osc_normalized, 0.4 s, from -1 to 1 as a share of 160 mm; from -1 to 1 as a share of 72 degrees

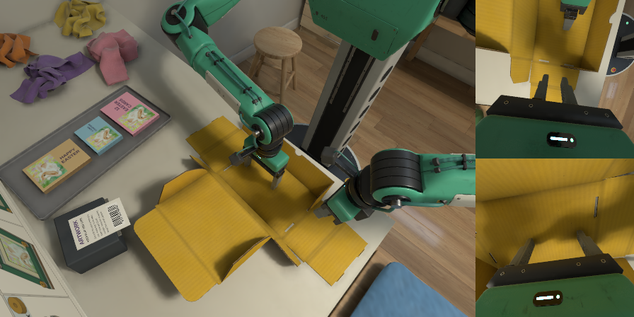R 480 58 15, 0 0 -100, 0 -100 0, 89. L 494 249 117, 4 -28 -96, -100 4 -6, 26. Base. Camera 841 288 710, -42 -37 -83, -71 70 5

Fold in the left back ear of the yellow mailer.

[0.002, 0.000, -0.001, 0.000, 0.000, 0.000, -0.63, 0.609, 0.103, -0.026, -0.028, 0.152, -0.001, 0.53, 0.000, 0.000, 0.000]
